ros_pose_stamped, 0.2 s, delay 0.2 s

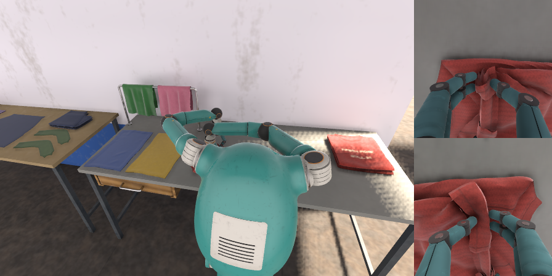R 328 254 845, 0 0 -100, 0 100 0, 21, tips 0 -20 146, 12 18 147, -12 18 147. L 508 264 844, -1 0 -100, 1 -100 0, 23, tips 0 21 145, 12 -19 147, -12 -19 146. Base. Camera -614 -65 1683, 78 28 -55, 30 -95 -6
right_pose: {position: {x: 0.3284, y: 0.2535, z: 0.8450}, orientation: {x: -0.002, y: 1.000, z: 0.002, w: 0.002}}
right_gripper: {position: 0.0206}
right_thumb: {thumb_x: 0.0000, thumb_y: -0.0195, thumb_z: 0.1457}
right_index: {index_x: 0.0115, index_y: 0.0182, index_z: 0.1466}
right_middle: {middle_x: -0.0115, middle_y: 0.0181, middle_z: 0.1467}
left_pose: {position: {x: 0.5078, y: 0.2638, z: 0.8441}, orientation: {x: -1.000, y: -0.007, z: 0.003, w: 0.001}}
left_gripper: {position: 0.0227}
left_thumb: {thumb_x: 0.0000, thumb_y: 0.0208, thumb_z: 0.1450}
left_index: {index_x: 0.0115, index_y: -0.0188, index_z: 0.1465}
left_middle: {middle_x: -0.0115, middle_y: -0.0192, middle_z: 0.1464}
base: {forward: 0.0000, left: 0.0000, turn_left: 0.000}

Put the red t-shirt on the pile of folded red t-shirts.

right_pose: {position: {x: 0.3282, y: 0.2561, z: 0.8455}, orientation: {x: -0.003, y: 1.000, z: 0.002, w: 0.002}}
right_gripper: {position: 0.0356}
right_thumb: {thumb_x: 0.0000, thumb_y: -0.0273, thumb_z: 0.1458}
right_index: {index_x: 0.0115, index_y: 0.0257, index_z: 0.1466}
right_middle: {middle_x: -0.0115, middle_y: 0.0259, middle_z: 0.1467}
left_pose: {position: {x: 0.5074, y: 0.2665, z: 0.8447}, orientation: {x: -1.000, y: -0.007, z: 0.003, w: 0.001}}
left_gripper: {position: 0.0358}
left_thumb: {thumb_x: 0.0000, thumb_y: 0.0267, thumb_z: 0.1449}
left_index: {index_x: 0.0115, index_y: -0.0263, index_z: 0.1467}
left_middle: {middle_x: -0.0115, middle_y: -0.0259, middle_z: 0.1465}
